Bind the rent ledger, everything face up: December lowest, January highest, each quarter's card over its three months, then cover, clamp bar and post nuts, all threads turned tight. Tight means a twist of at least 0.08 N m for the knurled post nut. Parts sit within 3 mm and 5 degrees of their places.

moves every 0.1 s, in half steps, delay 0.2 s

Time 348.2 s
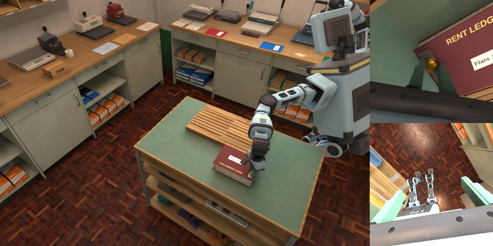C543 R750683674500600499585500552110e818664682 L593768442500600500482500598024e618711515

L501500502501610497500
L501500502502610499500
L501500502502610499500
L501500502502612499500
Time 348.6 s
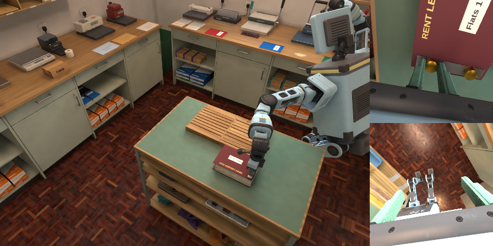C543 R750683674500600499585500552110e818665681 L593768442501600499561500579024e618710515

L500500500501604497510
L500500500499564498506
L500500500500522500500
hold
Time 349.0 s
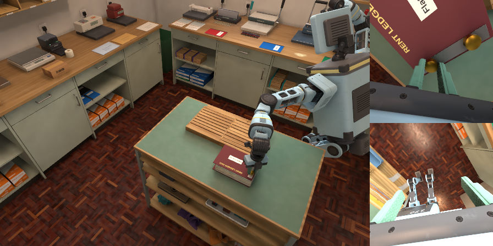C543 R750683674500600499585500552110e818664681 L593768442500600499600500510025e618710516

hold
hold
L500500500500454500500
L500500500500408500500
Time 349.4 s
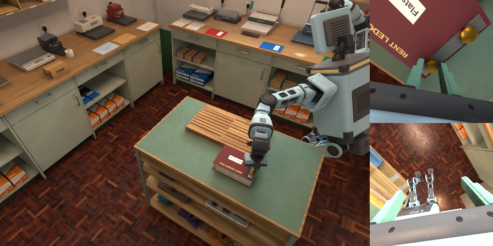C543 R750683674500600499585500552110e818664681 L593768442500600499600500500030e618710516

L500500500500392500500
L500500500500390500500
L500500500498388501500
L500500500498388501500
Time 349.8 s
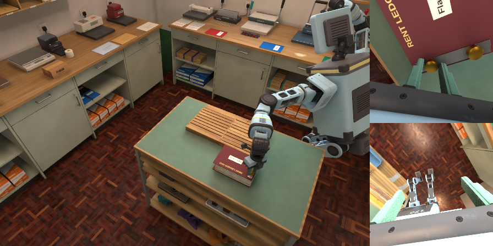C543 R750683674500600499585500552110e818664681 L593768442500600499586500551030e618711515

L499500503501390502500
L500500500501390502500
L499500498500390500500
L500500500500390500500
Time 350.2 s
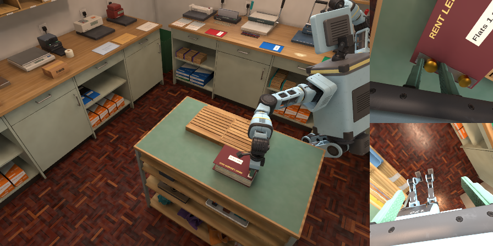C543 R750683674500600499585500552110e818664681 L593768443501600499519500598030e618711515

L500500500498390501500e498496501
L500500500498390501500
L500500500499390503500
L500500500501388502500
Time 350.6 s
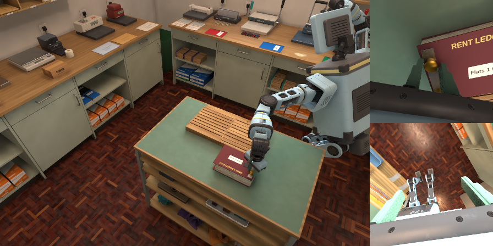C543 R750683674500600499585500552110e818664681 L593768442501600500441501580030e618711515

L500500500500388500500
L500500500500390500500
L500500500498390501500
L500500500498390501500
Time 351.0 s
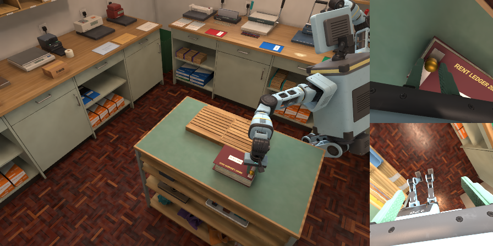C543 R750683674500600499585500552110e818664681 L593768442501600500400501510030e618711515

L500500500501390502500
L500500500501390502500
L500500500498390501500
L500500500498390501500
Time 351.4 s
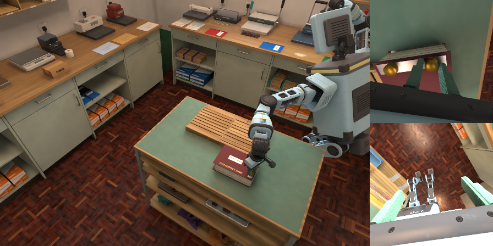C543 R750683674500600499585500552110e818664681 L593768442500600500426500433030e618711515

L500500500501388502500e498494501
L502500499501388502500
L502500499500390500500
L500500500498390501500
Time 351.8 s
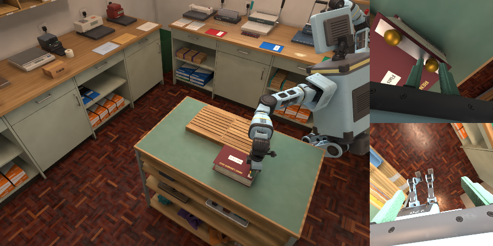C543 R750683674500600499585500552110e818664681 L593768442499600500500500400030e618711515

L498500501498390501500
L498500501500398500500
L500500500500436500500
L502500499500476500500
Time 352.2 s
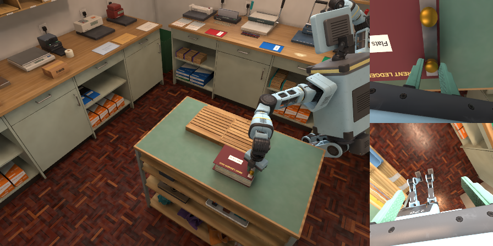C543 R750683674500600499585500552110e818664681 L593768442499600499574500432030e618711516

hold
L500500500500500500492
hold
L500500500500500500492
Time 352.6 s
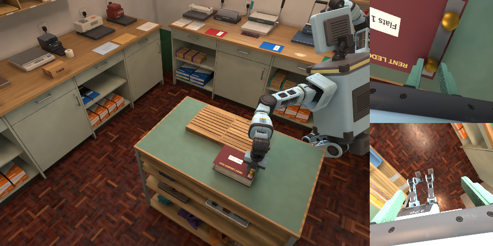C543 R750683674500600499585500552110e818664681 L593768442500600499590500457030e618711516

hold
L500500500500502500492
hold
L500500500500500500500
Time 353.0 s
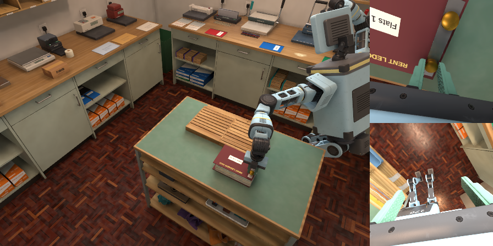C543 R750683674500600499585500552110e818664681 L593768442500600499590500456024e618711516

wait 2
L500500500500546500500
L500500500500592500500
L500500500500608500500
L500500500502610499500
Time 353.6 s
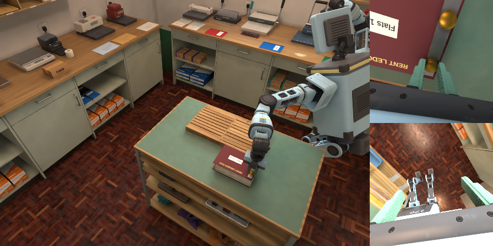C543 R750683674500600499585500552110e818664681 L593768442500600499583500444024e618711516

L498500501501612497500
L498500501499612498500
Re500502500 L498500501500610500500e501492497
L498500501502610499500
